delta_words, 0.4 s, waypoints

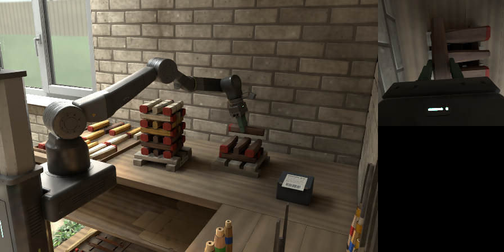R 268 460 1484, 30 94 -15, -45 0 -89, 39. Base. Camera 625, 0 29 96, 100 -1 0

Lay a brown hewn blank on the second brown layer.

R down 8 close 13 B500500500
